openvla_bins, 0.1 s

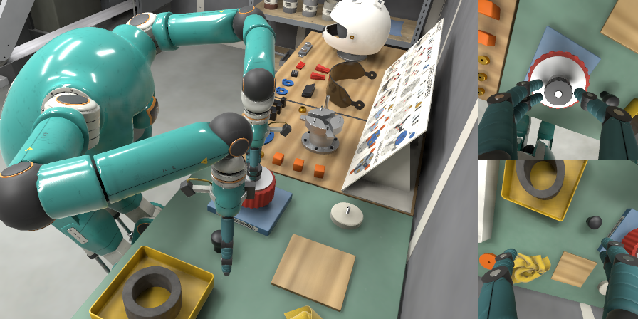R -23 143 788, -4 77 64, -1 -64 77, 126, tips 0 -75 146, 12 74 147, -12 74 147. L 35 19 1037, -3 77 64, -4 64 -77, 48, tips 0 33 145, 12 -32 147, -12 -32 147. Base. Camera 800, 4 -78 -63

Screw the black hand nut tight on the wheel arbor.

128 128 128 128 128 128 255 128 128 128 128 128 128 128 128 128 128 128 128 130 95 101 97 128 128 128 128 128 128 128 128 128 128 128 128
